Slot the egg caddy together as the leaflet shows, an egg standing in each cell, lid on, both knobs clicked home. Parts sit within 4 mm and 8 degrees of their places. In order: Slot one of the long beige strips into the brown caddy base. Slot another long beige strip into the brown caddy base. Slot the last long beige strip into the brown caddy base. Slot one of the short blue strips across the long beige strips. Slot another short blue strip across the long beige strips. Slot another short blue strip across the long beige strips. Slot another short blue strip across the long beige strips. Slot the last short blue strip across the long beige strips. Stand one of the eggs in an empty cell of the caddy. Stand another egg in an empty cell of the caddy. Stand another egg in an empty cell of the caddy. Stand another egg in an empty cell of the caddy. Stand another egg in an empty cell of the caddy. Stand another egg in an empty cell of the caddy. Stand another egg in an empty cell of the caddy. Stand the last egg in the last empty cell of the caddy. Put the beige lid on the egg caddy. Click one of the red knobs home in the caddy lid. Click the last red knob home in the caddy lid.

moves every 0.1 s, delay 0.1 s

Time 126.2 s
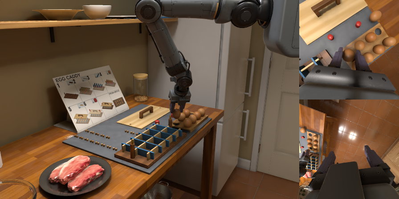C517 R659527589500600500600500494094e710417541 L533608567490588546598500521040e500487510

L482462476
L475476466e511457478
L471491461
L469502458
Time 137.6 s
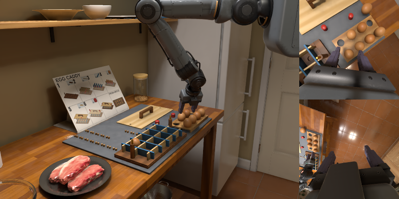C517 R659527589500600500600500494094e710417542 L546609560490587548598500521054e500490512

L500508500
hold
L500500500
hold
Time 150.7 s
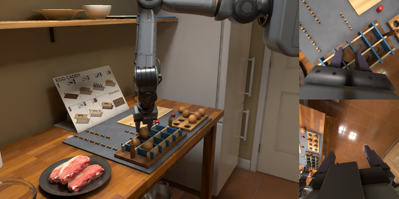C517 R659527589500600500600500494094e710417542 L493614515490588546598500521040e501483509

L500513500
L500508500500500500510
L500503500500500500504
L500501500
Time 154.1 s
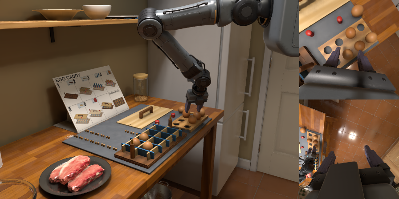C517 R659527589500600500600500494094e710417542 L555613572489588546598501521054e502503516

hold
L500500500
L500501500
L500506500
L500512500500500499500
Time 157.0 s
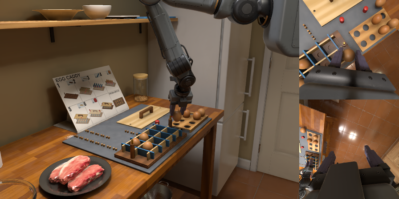C517 R659527589500600500600500494094e710417542 L529604538490588546598500521040e502475510

L467504456
L469503458
L471503461
L474503465
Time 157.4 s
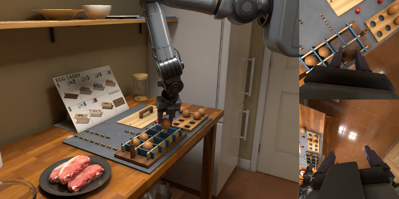C517 R659527589500600500600500494094e710417542 L515605519490588546598500521040e502476510

L479505471
L483506478
L490509487
L495511494
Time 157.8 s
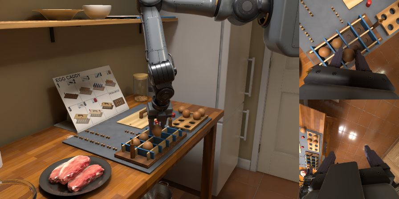C517 R659527589500600500600500494094e710417542 L506608508490588546598500521040e501483509

L498507497
L500502499
hold
hold
L499509500
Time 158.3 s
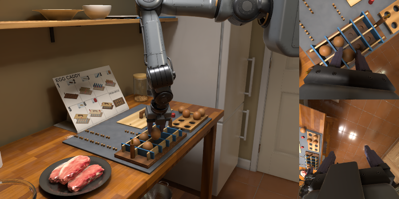C517 R659527589500600500600500494094e710417542 L506610507490588546598500521040e500485509

L499518500
L501521500
L500517500499500500500
L500512500
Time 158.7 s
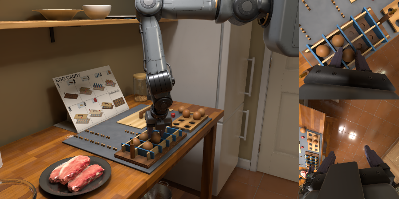C517 R659527589500600500600500494094e710417542 L506616507490588546598500521040e500490508

L500508501500500500510
L500504500500500500504
L500501500
hold
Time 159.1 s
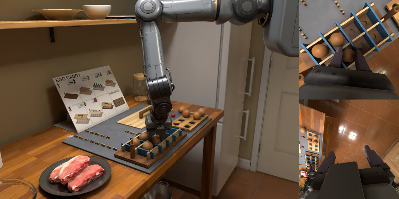C517 R659527589500600500600500494094e710417542 L506620507490588546598500521040e500493508

hold
hold
hold
hold
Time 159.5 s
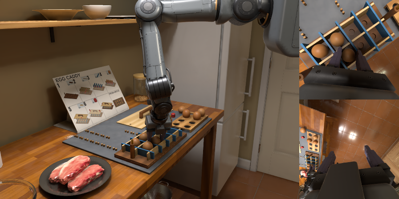C517 R659527589500600500600500494094e710417542 L506620507490589545598500521044e500493508

L500487500
L501473501500500500510
L502462507
L508460516
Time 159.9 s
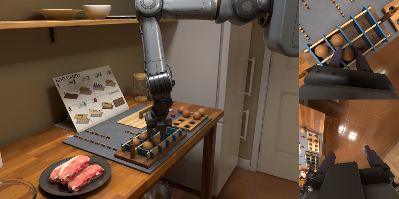C517 R659527589500600500600500494094e710417542 L506615507490589545598500521044e500488508

L515470529
L521485539
L524496545
L524501547
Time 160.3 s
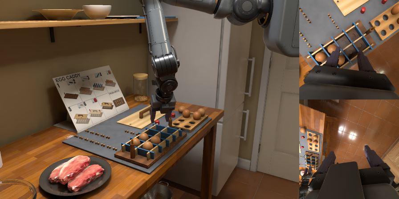C517 R659527589500600500600500494094e710417542 L512602519490589545598500521054e502472512

L524502547
L523502547
L524502546
L524502546
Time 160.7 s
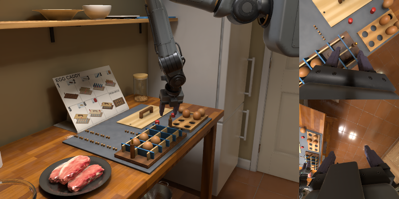C517 R659527589500600500600500494094e710417542 L522602540490588546598500521054e503470512

L524502547499500500500
L524503547
L524502546
L524502546500500501500
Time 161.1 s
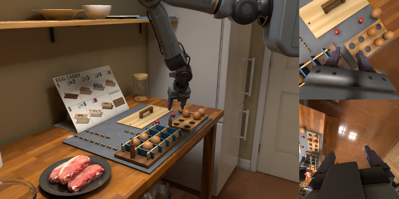C517 R659527589500600500600500494094e710417542 L534604563490589545598501521054e501479513

L523502545
L523503543
L519504539
L517507533
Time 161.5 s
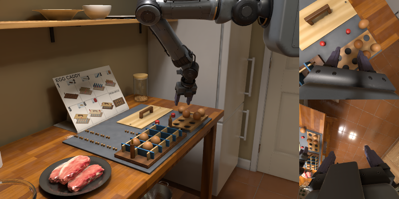C517 R659527589500600500600500494094e710417542 L543605580489588545598501521054e501492515

L513512525
L510516517
L505516510
L502513504
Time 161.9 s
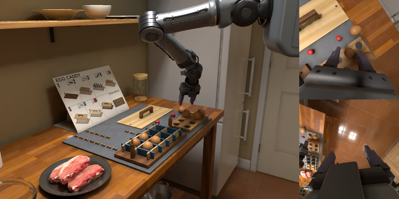C517 R659527589500600500600500494094e710417542 L549609592489589545598501521054e503507519

L500508500
hold
hold
hold
